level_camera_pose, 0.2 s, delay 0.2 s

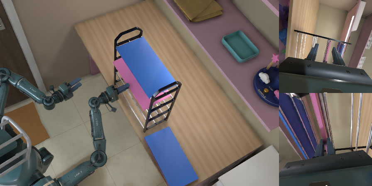R 50 1431 850, 86 -13 50, 11 99 6, 10. L -227 1469 885, 70 6 72, 4 -100 4, 45. Base. Camera 1728, 7 87 49, 100 -8 0
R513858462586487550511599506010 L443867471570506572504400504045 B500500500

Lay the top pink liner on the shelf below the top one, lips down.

R514858463586487550511599506000
